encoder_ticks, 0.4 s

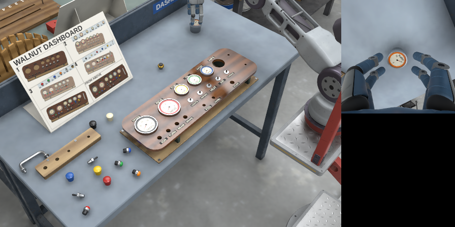R joints 10 67 39 -1 74 30, 1032 -136 76, 0 -1 -100, 77 -64 0, 65, tips 18 -40 147, 18 41 147, -18 40 147, -18 -40 147. Torso joints 441. Base. Camera 1 1103 1184, 46 -48 -74, -72 -69 0
2161,2807,2495,2042,2893,2388,65,18,-40,147,18,41,147,-18,40,147,-18,-40,147,441,0,0,2048

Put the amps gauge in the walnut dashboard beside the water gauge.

2162,2809,2532,2042,2853,2387,54,18,-34,147,18,36,147,-18,35,147,-18,-35,147,441,0,0,2048
